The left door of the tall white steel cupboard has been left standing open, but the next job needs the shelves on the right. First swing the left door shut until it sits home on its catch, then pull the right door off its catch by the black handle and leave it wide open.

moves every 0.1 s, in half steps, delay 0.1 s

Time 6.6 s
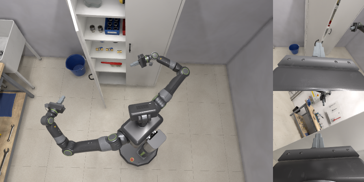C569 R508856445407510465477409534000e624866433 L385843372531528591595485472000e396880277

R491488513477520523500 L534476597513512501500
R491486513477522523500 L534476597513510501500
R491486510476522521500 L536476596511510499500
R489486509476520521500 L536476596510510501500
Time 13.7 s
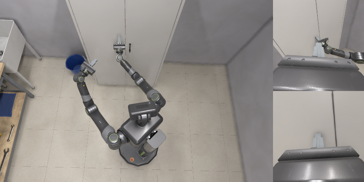C569 R481874535495465594600505507000e533912432 L439842449554509584581520445000e430888354

R500494494
hold
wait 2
R519510479503502500540 L500498494500500500540
R536524465507504498540 L500498494500500500540
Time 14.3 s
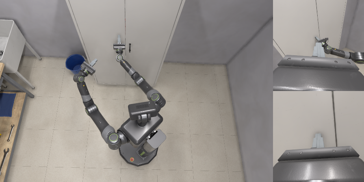C569 R480873535495465594600505507000e533912432 L439842449554509584581520445000e430888354

R548540455510506498540 L501498496500500500540
R554546451511506499540 L501498496500500500540
R556556448511506499534 L501498496500500500540
R559562451513506498500 L501498496500500500540
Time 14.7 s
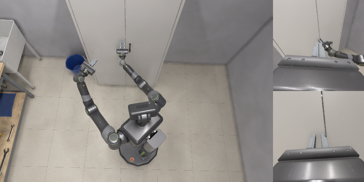C569 R490882526498460591600504504025e542923426 L439842449554509584581520445007e430887354

R558568458511506496500 L501498496500500500540
R555572468508506497500 L501498496500500500540
R547576486505506497500 L500498494500500500540
R539576508 L498498496500500500540
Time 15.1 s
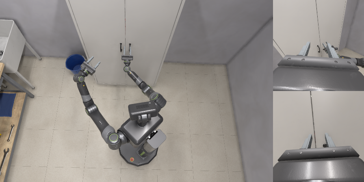C569 R503897518501453588600502500044e553934417 L439842449554509584581519445065e430887354

R523570534 L498500496500500500531
R509564553499502499500
R502550549
R501538535497500500500
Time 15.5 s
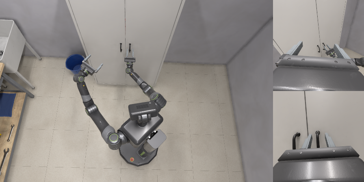C569 R508913525502452588600500498044e553932419 L439842449554509584581519445110e430887354

R502520515497500500500
L502496494
hold
hold
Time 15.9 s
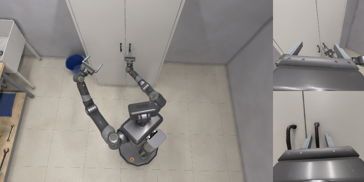C569 R508919530502453588600500498044e549928423 L439842449554509584581519445110e430887354

hold
hold
R498498496
L498498496
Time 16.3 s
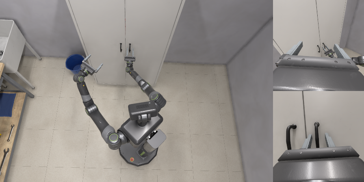C569 R508919530502453588600500498044e549928423 L439842449554509584581519445110e430887354

R498496496
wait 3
R501496496500500500460
R501496496500500500460
R501496496500500500460
hold
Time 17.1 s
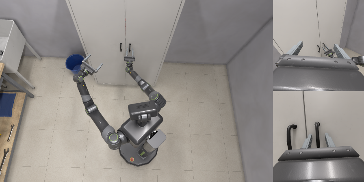C569 R508919530502453588600500498044e549928423 L439842449554509584581519445110e430887354

hold
R502496494500500500470
hold
hold
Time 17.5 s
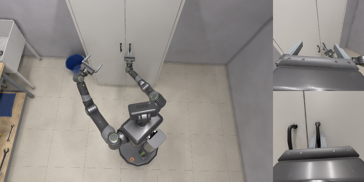C569 R507919530502454589600500498011e549928423 L438842449554509584581519445110e430887354

R505496491
R506496484500498500500
R507496474500496500500 L502498494
R508496461500494500500
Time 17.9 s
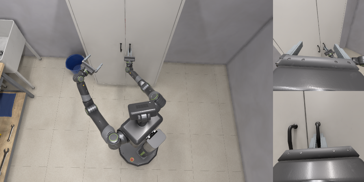C569 R507919530501454589600500498011e550929422 L439842449554509584581519445110e430887354

R510496447501492501500
R513496437503488500500
R515496428503486500500
R521496419500484500500
